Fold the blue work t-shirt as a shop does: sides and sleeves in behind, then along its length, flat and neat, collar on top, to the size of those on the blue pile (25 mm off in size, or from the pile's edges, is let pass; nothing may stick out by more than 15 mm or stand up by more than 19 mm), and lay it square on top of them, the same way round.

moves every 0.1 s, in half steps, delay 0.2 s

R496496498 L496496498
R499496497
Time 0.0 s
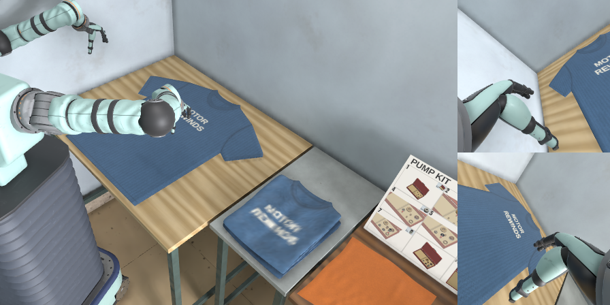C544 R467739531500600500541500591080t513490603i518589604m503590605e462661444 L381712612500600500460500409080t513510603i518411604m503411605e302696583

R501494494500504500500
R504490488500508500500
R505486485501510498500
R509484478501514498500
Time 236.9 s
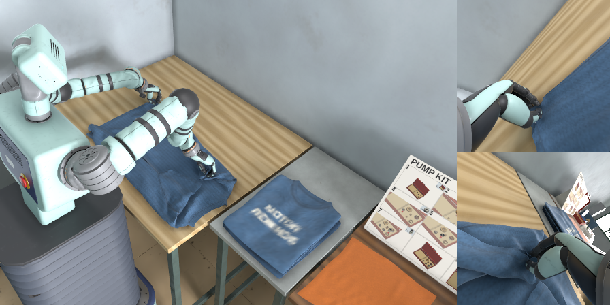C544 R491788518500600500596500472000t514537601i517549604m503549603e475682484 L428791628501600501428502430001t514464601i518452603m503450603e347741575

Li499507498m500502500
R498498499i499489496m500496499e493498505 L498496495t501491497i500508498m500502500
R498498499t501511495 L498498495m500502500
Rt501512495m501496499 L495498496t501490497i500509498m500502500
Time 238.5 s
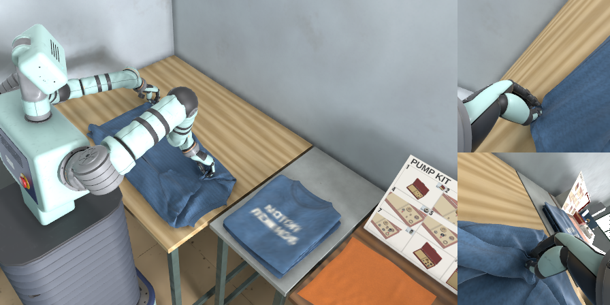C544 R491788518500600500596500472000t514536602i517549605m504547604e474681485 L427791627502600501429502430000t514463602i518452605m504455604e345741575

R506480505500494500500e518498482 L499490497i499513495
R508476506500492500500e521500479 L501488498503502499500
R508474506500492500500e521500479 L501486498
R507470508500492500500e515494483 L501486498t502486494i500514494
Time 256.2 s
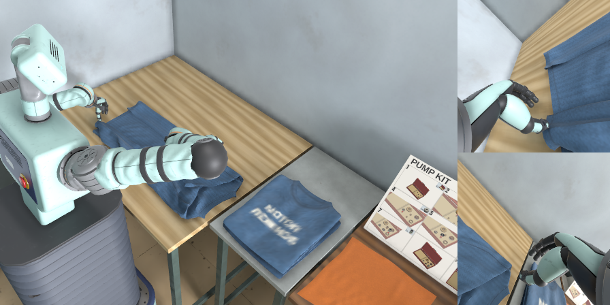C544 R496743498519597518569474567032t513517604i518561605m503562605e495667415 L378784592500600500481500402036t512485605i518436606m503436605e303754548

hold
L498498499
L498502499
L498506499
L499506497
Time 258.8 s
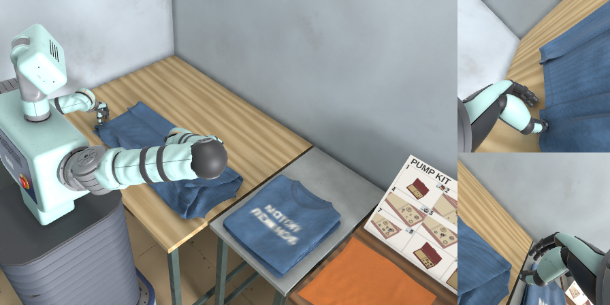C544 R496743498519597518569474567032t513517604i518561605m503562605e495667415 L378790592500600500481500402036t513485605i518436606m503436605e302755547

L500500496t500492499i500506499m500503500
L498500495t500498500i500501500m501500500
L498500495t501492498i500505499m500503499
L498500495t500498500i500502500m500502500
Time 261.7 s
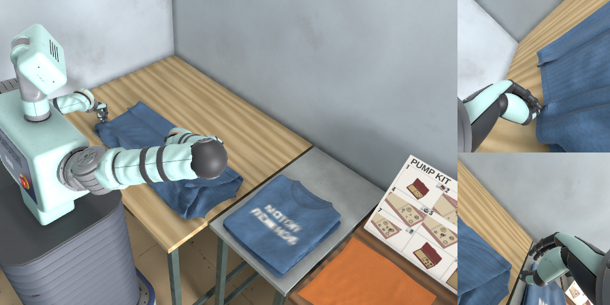C544 R496743498519597518569474567032t513517604i518561605m503562605e495667415 L380786590500600500475500403000t512459600i518456604m503456603e303754547

L510492507501510498500
Lt501499502i500504501m501504501
L499498497500500500500t501495499i499504499m501501500
Lt502486494i499509496m501504498
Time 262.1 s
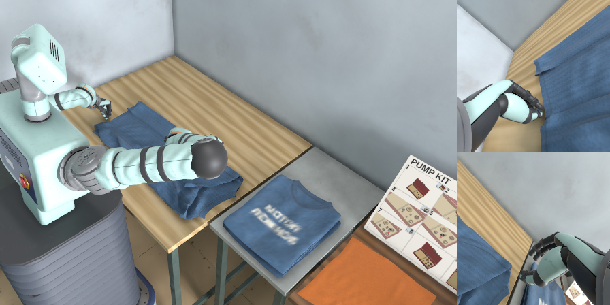C544 R496743498519597518569474567032t513517604i518561605m503562605e495667415 L383785592500600500467500406000t512465604i518455605m503456605e303753550

Lt501490496i499507497m500504498
Lt501496499i500504499m500502500
Lt501498500i499503500m500501500
L499494497500504500500t501505501i500496501m500494501
L500492496500506500500t501516501i501485501m500487501
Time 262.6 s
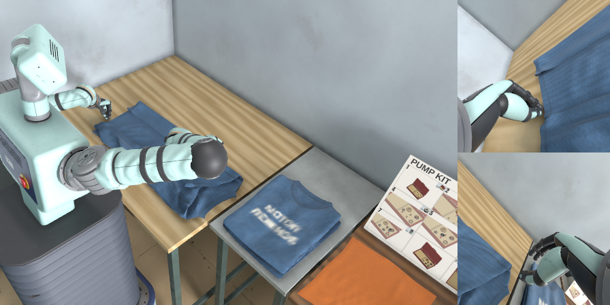C544 R496743498519597518569474567032t513517604i518561605m503562605e495667415 L383785591500600500467500406000t512463604i518457606m504458605e303753550

L501490494500510500500t501519500i501481500m500479500
L499490493500516500500t500519500i500484500
L500490491500518500500t500512499i499490499m500489499
L501492489500520500500t500506499i499495499
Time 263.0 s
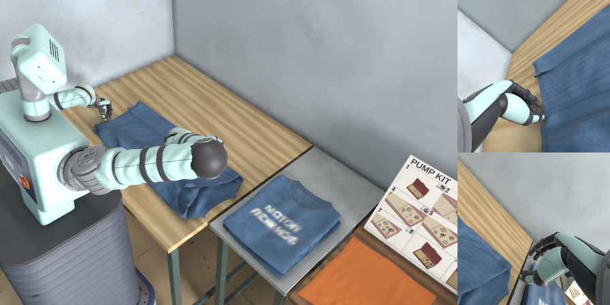C544 R496743498519597518569474567032t513517604i518561605m503562605e495667415 L383784591500600500461500408022t513477605i519443606m504443606e301750551

L501494489500520500500
L501498489501520498500
L500502491501518498500
L500504491501514498500
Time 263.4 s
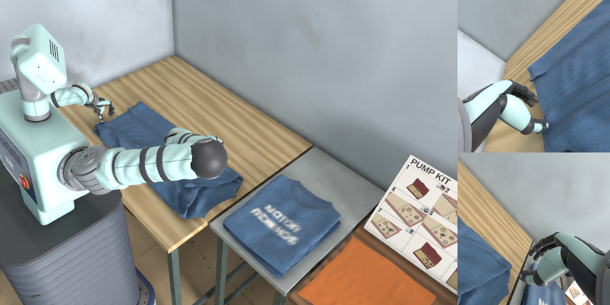C544 R496743498519597518569474567032t513517604i518561605m503562605e495667415 L383783589500600500449500414037t513486604i518436605m504436605e299748552

L499504493501510498500
L500502496501506498500
hold
hold
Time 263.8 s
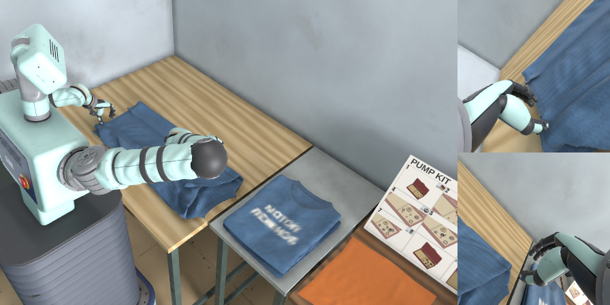C544 R496743498519597518569474567032t513517604i518561605m503562605e495667415 L384784587501600501440501420038t513486604i518435605m504435605e296746552

hold
L498500499
L498502499
L499504497
L499506497
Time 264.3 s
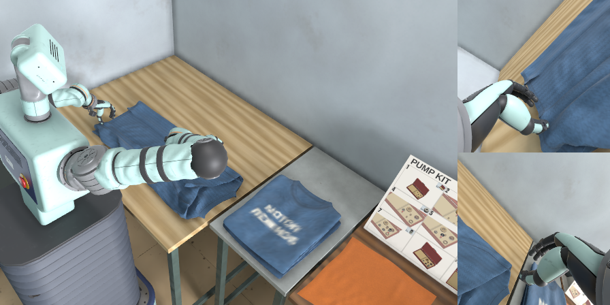C544 R496743498519597518569474567032t513517604i518561605m503562605e495667415 L384785587502600501439502421038t513486604i518435605m504435605e296746551

L498508499
L498506499
L501506498
L501506498
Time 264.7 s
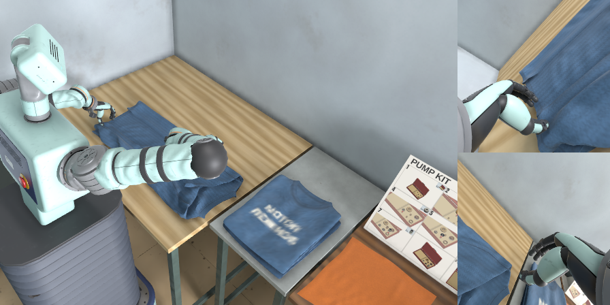C544 R496743498519597518569474567032t513517604i518561605m503562605e495667415 L384787587501600501439502421038t513486604i518435605m504435605e296747550

L498506499
L498506499
L498504499
L498502499
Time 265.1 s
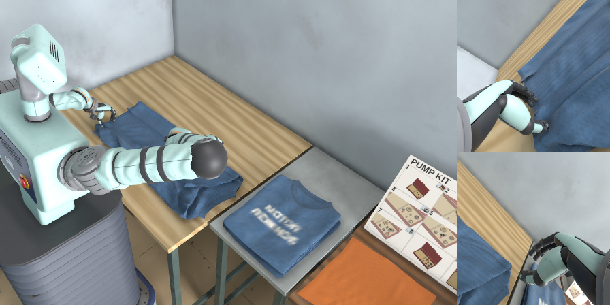C544 R496743498519597518569474567032t513517604i518561605m503562605e495667415 L384789587501600501439502421038t513486604i518435605m504435605e296747550

L499502497
hold
hold
Lt500499501i500501500m500501500
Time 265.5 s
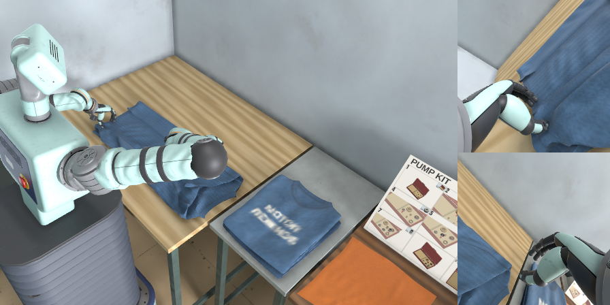C544 R496743498519597518569474567032t513517604i518561605m503562605e495667415 L384789587501600501439502421038t513486604i518435605m504435605e296748549

L496500498t500496500i500503500
L497500496t501488498i500508499m500504499
L497500496t501481495i500513497m500507498
L497500496t501480495i500513497m500508498
L495498496t501485496i500510498m500507499
Lm500505500
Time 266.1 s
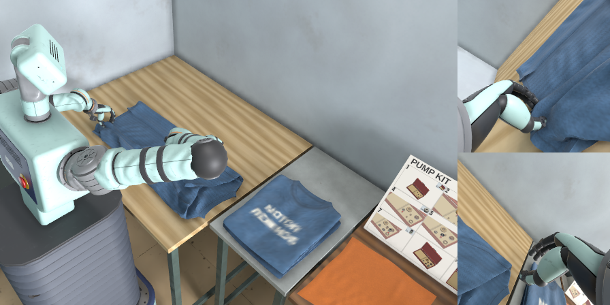C544 R496743498519597518569474567032t513517604i518561605m503562605e495667415 L383790587501600501439502421017t514473602i518445604m504440604e296748549

L497496496t501494499i499505499m500505500
L497496496t500494499i499506499m500505500
L497496496t500493498i499507498
L497498496t501492497i500508498m500504499
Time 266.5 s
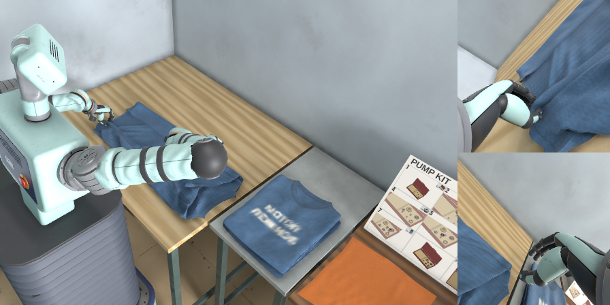C544 R496743498519597518569474567032t513517604i518561605m503562605e495667415 L383790586502600501439502421003t514464600i517450603m504447604e295747549

L497498496t501491497i500509497m500504499
L495498496m500504499
L495498496i500510497m500504499
Lt501490496m500504499
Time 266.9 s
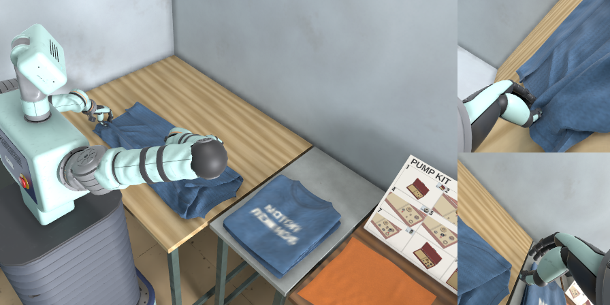C544 R496743498519597518569474567032t513517604i518561605m503562605e495667415 L383790586502600501439502421001t514463601i517451604m504450603e295747548

L497498496m500504499
Lt501489496i499511496m500504499
Lm500504499
Lt500488495i499512496
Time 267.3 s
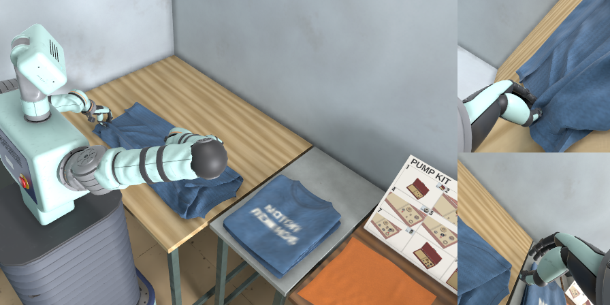C544 R496743498519597518569474567032t513517604i518561605m503562605e495667415 L382790585502600501439502421000t514464602i518451604m503451604e295747548

Lm500505498
hold
Lt501487494
Li499512495
Lm501505498
L498496499
L500492500499502502500
L502488501
L507482504499500502500
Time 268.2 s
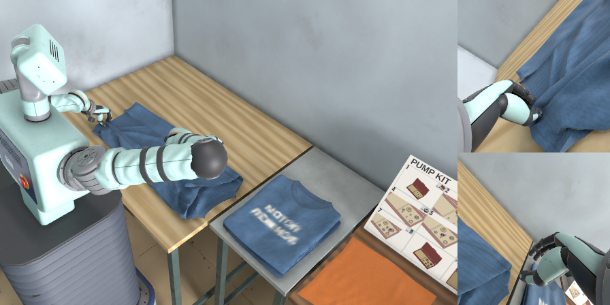C544 R496743498519597518569474567032t513517604i518561605m503562605e495667415 L382789585501600501439502421000t514464602i516451605m504453604e294747548

L511478505
L516480508
L519484512
L515490510
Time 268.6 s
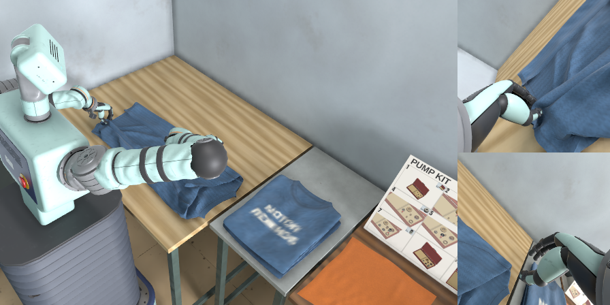C544 R496743498519597518569474567032t513517604i518561605m503562605e495667415 L384786586500600500438500421000t514464602i516451605m504453604e296747551

L510494507
hold
L501496498
hold
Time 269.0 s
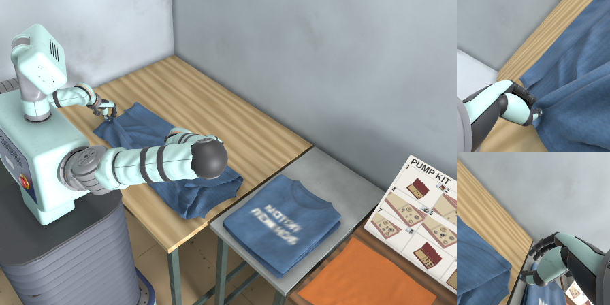C544 R496743498519597518569474567032t513517604i518561605m503562605e495667415 L387785589500600500438500421000t514464602i516451605m504453604e300747554

hold
L504500502496502503500
L506504505496504505500
L510508507493506505500
L510512507490506506500
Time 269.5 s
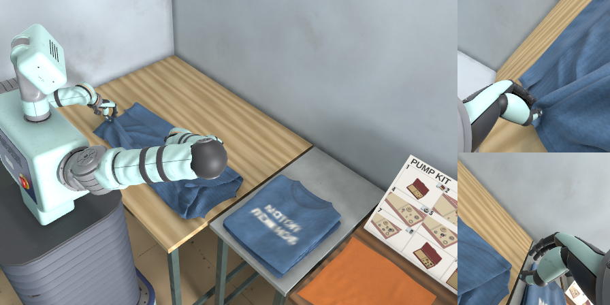C544 R496743498519597518569474567032t513517604i518561605m503562605e495667415 L388785589498600498437498422000t514464602i516451605m504453604e302747555

L506510505492504507500
L503506504495502506500
L502502501
hold
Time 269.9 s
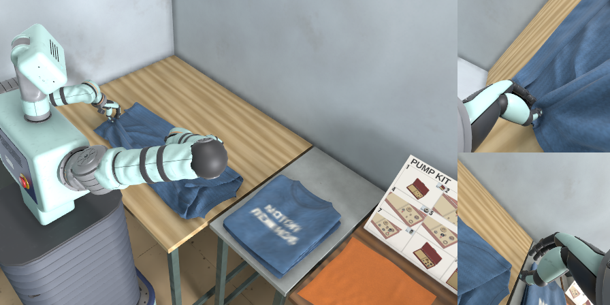C544 R496743498519597518569474567032t513517604i518561605m503562605e495667415 L390788590493599492435489425000t514464602i516451605m504453604e305746559

hold
L501496503
L503498504t500492497i501509497m500502499
L505498504t499506501i501498500m500494501
L505498507t499514502i501492500m500490501
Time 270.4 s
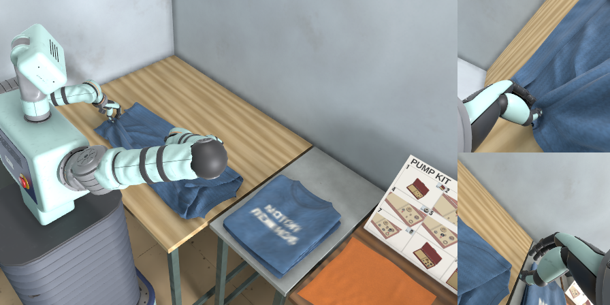C544 R496743498519597518569474567032t513517604i518561605m503562605e495667415 L390788591493599492435489425000t514464602i516451605m504453604e306747559

L503498504t499516502i500491500m500490501
Lt499513502
Lt500506500
Lt500501500
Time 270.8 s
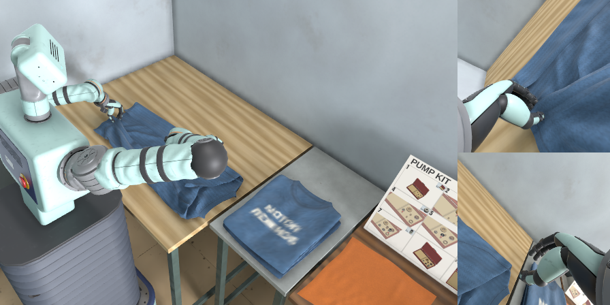C544 R496743498519597518569474567032t513517604i518561605m503562605e495667415 L391789592493599492435489425019t513476604i517444605m504444605e307747560

hold
L500498500t500502500i500498500m500498500
L505496503t500503500i500497500m500497500
L513496509501500498500
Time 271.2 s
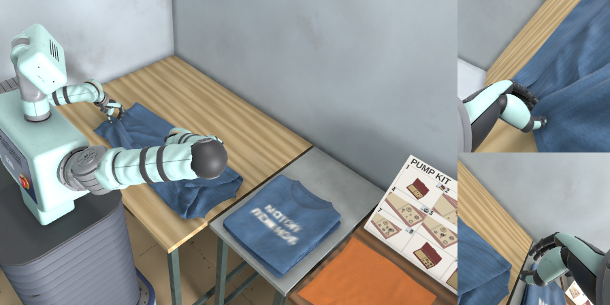C544 R496743498519597518569474567032t513517604i518561605m503562605e495667415 L391789592493599492435489425025t513479604i517442605m504442605e307747560

L522494518503500495500
L527490527505500494500
L523482531511498492500
L512472530513494491500
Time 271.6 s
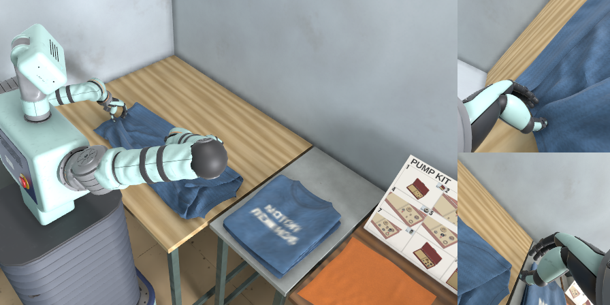C544 R496743498519597518569474567032t513517604i518561605m503562605e495667415 L396788596495600494435493425030t513482604i517439605m504439605e311748561

L500456527515488487500
L491442522516486486500
L480440517514482489500
L472446511512476495500
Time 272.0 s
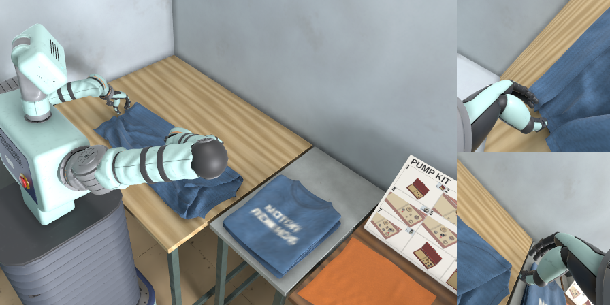C544 R496743498519597518569474567032t513517604i518561605m503562605e495667415 L397779603504600505440507420030t513482604i517439605m504439605e310747561

L467450508508476497500
L462454508506478496500
L462462506505480498500
L465468503505484498500
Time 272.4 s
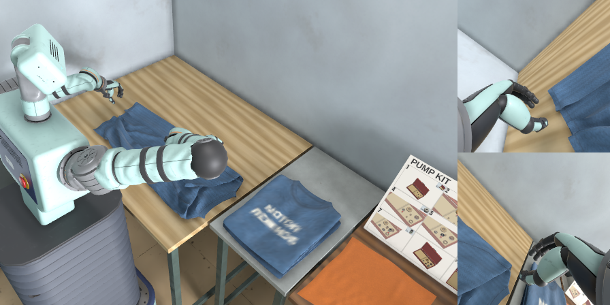C544 R496743498519597518569474567032t513517604i518561605m503562605e495667415 L390768606507599513456514411030t513482604i517439605m504439605e307746560

L473478500503490499500
L483486498502494501500
L492492498
hold
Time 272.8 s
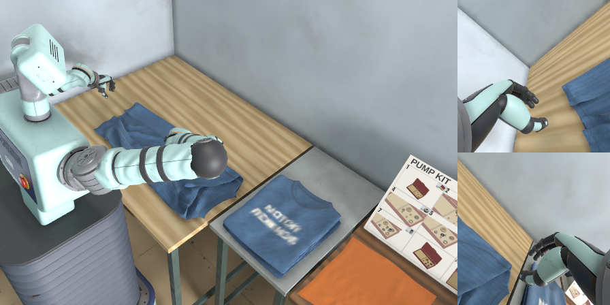C544 R496743498519597518569474567032t513517604i518561605m503562605e495667415 L384763607506599516464517408030t513482604i517439605m504439605e304745559

hold
R500496500
R503492513500496496500
R509488536502492487500e508510529
R513480564503488481500e514520545
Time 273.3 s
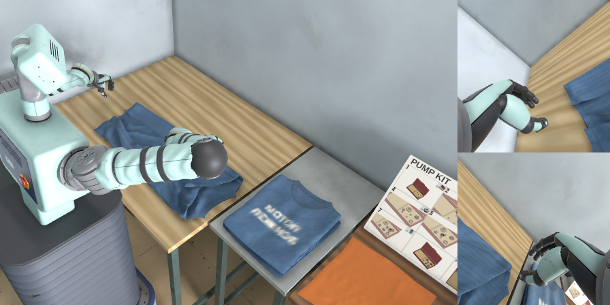C544 R496743498519597518569474568032t513517604i518561605m503562605e495667415 L384763607506599516464517408030t513482604i517439605m504439605e304745559

R513472591505484476500e516532563
R509466614507482472500e517542575
R498460631511482472500e514558585 Le504500502
R489456640517486475500e510580592
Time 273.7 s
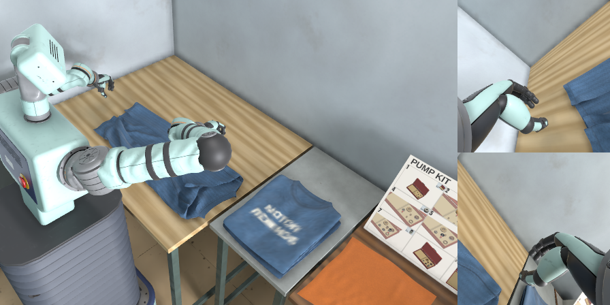C544 R500737519534591523555461574032t513517604i518561605m503562605e498673429 L384763607506599516464517408030t513482604i517439605m504439605e304744559

R488454637519494480500e503594589
R493460623519502489500e493612588 L498496499
R505470603518510500500e480624577
R524498574512520512500e467634566
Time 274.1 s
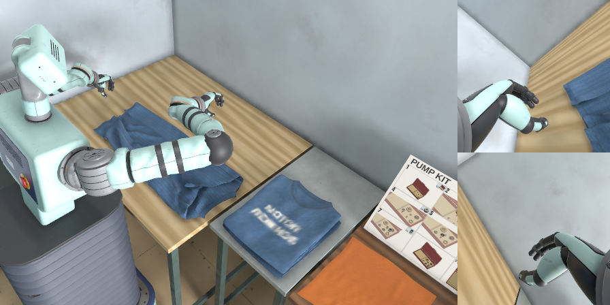C544 R498729546544583534545447572032t513517604i518561605m503562605e499686445 L384763607506599516464517408030t513482604i517439605m504439605e304745559

R544526542505528521500e456632554
R554564513496532527500e447626539
R554594489488532534500e441614529
R545614471482528536500e441600520
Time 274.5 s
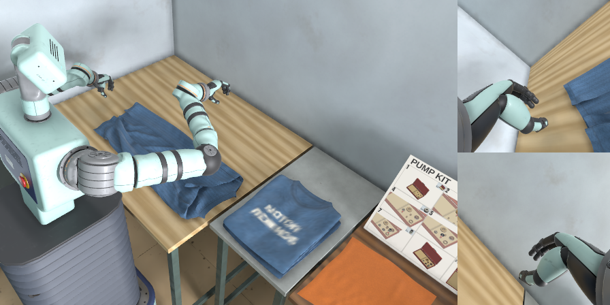C544 R505732561539587530562451561032t513517604i518561605m503562605e492713460 L384763607506599516464517408030t513482604i517439605m504439605e303745559

R531622460481524535500e446582511
R516612459482518531500e452564507
R504588464486512524500e462544506
R499554475490508515500e476524504
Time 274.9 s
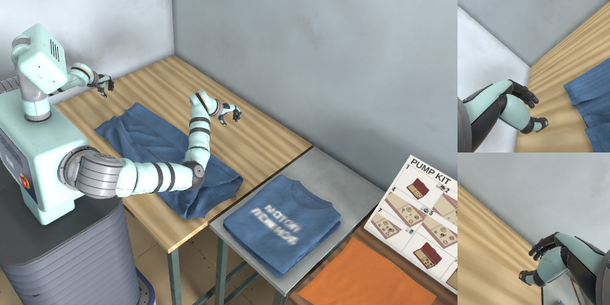C544 R513761553514599509585483551032t513517604i518561605m503562605e477738465 L384763607506599516464517408030t513482604i517439605m504439605e303745559

R499520488e489508504
hold
hold
R499496497 L503496495t500502500i500498500m500498500
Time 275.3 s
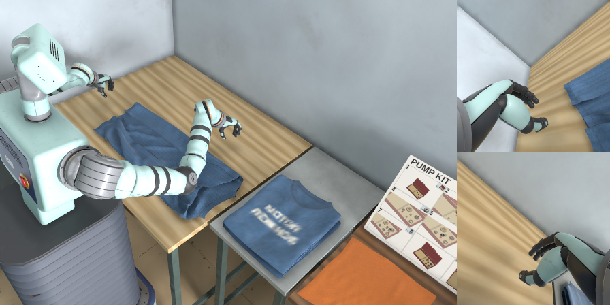C544 R513768550507600504587491548032t513517604i518561605m503562605e474742465 L384763607506599516464517408030t513482604i517439605m504439605e303745559

L506496492500504500500
L510498489500506500500
L514498485500510500500
L520496478500514500500
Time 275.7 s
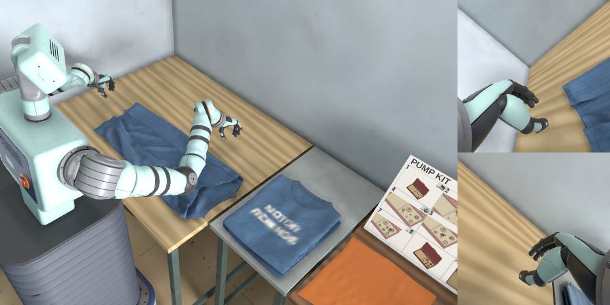C544 R513768550508600504587491548032t513517604i518561605m503562605e474742465 L385763606506599516462517409033t513483604i517438605m504437605e304745559

L526498475500516500500
L530498470500518500500
L535498466500522500500
L541500462499524502500
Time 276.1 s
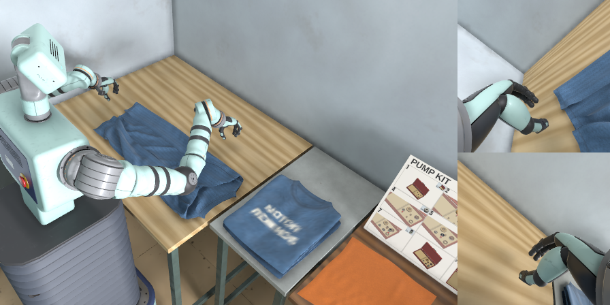C544 R513768550508600504587491548032t513517604i518561605m503562605e474742465 L391764601508599515451517414034t513484604i517437605m504437605e305745560

L544498459499526502500
L546498456499530502500
L550500453499532502500
L552500452498532499500
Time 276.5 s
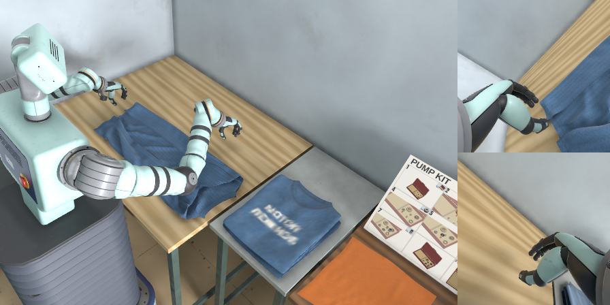C544 R513768550508600504587491548032t513517604i518561605m503562605e474742465 L401764592509599513434515426034t513484604i517437605m504437605e310746563

L556498450498534499500
L557500448499536502500
L558500446499536502500
L560500447497536501500
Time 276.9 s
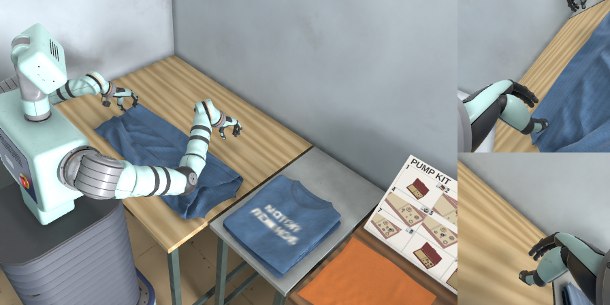C544 R513768550508600504587491548032t513517604i518561605m503562605e474742465 L412765583511599510419514443034t513484604i517437605m504437605e316746565

L560500447497538501500
L560500445497538501500
L560500447499538502500
L560500447499536502500
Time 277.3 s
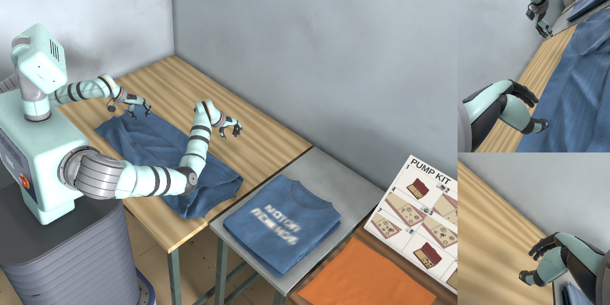C544 R513768550508600504587491548032t513517604i518561605m503562605e474742465 L425766571511599506406512468034t513484604i517437605m504437605e326747568

L557500448497534501500
L553500450498534499500
L552498454500532500500
L548498457499530502500
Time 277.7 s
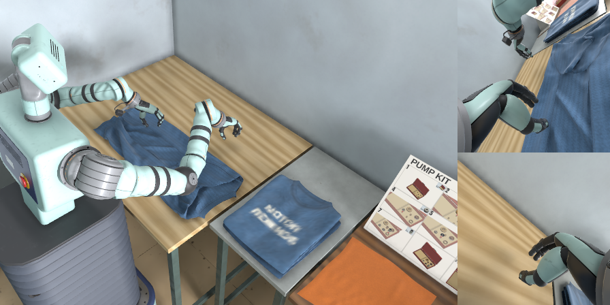C544 R513768550508600504587491548032t513517604i518561605m503562605e474742465 L438767560511599502401511494034t513484604i517437605m504437605e340747570

L544500459497528501500
L541500462498524499500e549502491
L536498467500522500500e546502489
L530498470500520500500
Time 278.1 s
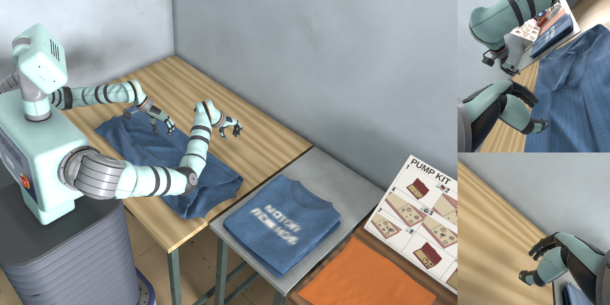C544 R513768550508600505587491548032t513517604i518561605m503562605e474742465 L449767551510600499402510517034t513484604i517437605m504437605e352746570

L526498475500516500500
L521498479500514500500
L515498483500510500500
L511496487500506500500
